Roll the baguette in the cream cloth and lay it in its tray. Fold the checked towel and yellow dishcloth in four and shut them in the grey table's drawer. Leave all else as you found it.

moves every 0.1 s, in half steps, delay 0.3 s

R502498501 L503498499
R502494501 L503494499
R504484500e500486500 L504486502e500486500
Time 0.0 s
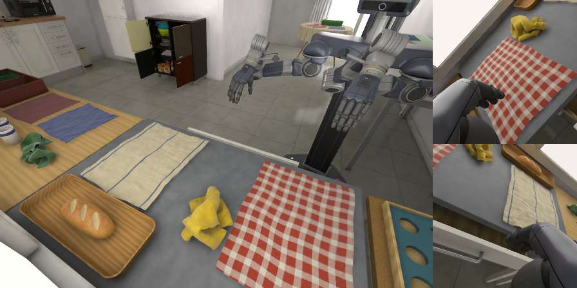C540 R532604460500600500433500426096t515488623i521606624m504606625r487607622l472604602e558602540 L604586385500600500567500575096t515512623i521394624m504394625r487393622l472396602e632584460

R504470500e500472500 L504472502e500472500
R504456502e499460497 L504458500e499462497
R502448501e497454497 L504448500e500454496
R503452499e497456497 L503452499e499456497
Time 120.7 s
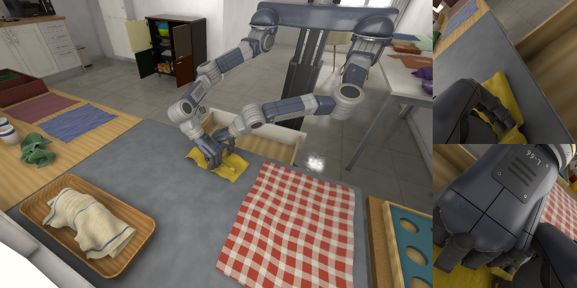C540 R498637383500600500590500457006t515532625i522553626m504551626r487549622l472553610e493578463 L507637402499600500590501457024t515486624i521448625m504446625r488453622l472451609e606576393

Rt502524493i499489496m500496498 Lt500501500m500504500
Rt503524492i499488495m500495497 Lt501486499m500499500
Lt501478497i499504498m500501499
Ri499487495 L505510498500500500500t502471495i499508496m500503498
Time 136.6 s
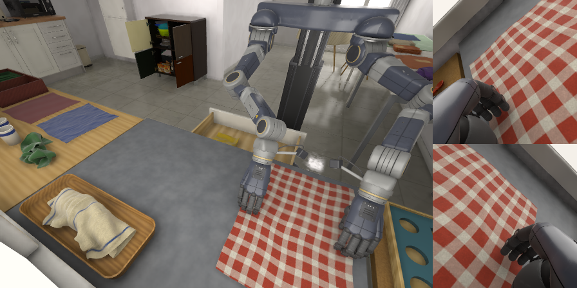C540 R533637337500600501461501408054t515512624i521581625m504581625r487582622l473584609e522581439 L588637310500600501552499586054t515488624i521419626m504419625r488418622l473416609e663570381

Rm500501501
hold
L500512504501500498500t501500500m500499501
Rt500506500i501495500m500496500r500495500l500496500 Lt500494500i500505500m500504500r500505500l500505500
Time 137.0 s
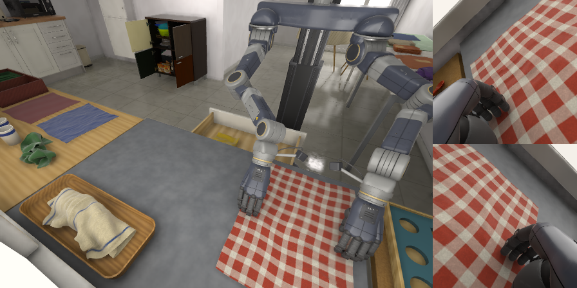C540 R533638337500600500461500408054t515512624i521581625m504581625r487582622l473584609e524581438 L588638309499600500552501586054t515488624i521419626m504419625r488418622l473416609e661570381

Lm500505500
Ri500495500m500495500r500495500l500496500 Li500505500r500505500
Ri500495500m500496500r500495500l500496500 Li500505500m500505500r500505500l500505500
Rt500504500m500496500r500495500l500496500 Lt501495500i500505500m500504500r500505500
Rt500504500i500496500m500496500r500495500l500496500 Li500505500m500504500r500505500l500505500
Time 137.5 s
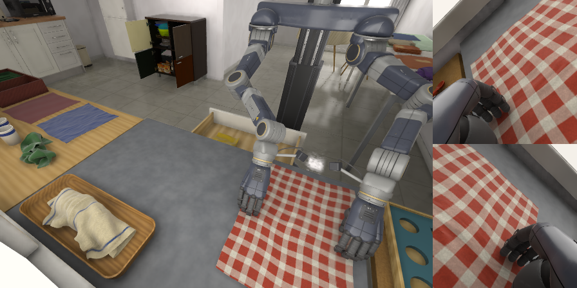C540 R533638337500600500461500408049t515514624i521578625m504578625r488578622l473581609e524581438 L588638309500600500552501586050t514487624i521421626m504422625r488422622l473420609e661570381

Rt500505500i500496500m500496500r500495500l500496500 Lt501495500i500505500m500504500r500505500l500505500
Ri500496500m500496500r500495500l500496500 Li500506500m500504500r500505500l500505500
Rt500505500i500496500m500496500r500494500l500496500 Lt500495500m500504500r500505500l500505500
Rt500505500i500496500m500496500r500494500l500496500 Lt500495500i500506500m500504500r500505500l500505500
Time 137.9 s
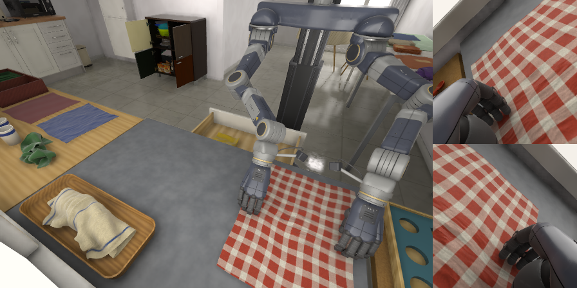C540 R533638337500600500461500408043t515516624i521573625m504573625r488573622l473577609e524581438 L588638309499600500552501586043t515484624i521425626m504427625r488427622l473425609e661570381

Ri500496500r500494500l500496500 Lt500495500i500506500m500504500r500505500l500505500
Rt501505500i500496500m500496500r500494500l500495500 Lt500494500i500506500m500504500r500505500l500505500
Rt501505500i500496500m500496501r500494500l500495500 Lt501494500i500506500m500504500r500505500l500505500
Rt501506500i500496500r500494500l500495500 Lt501494500i500506500m500504500r500505500l500505500
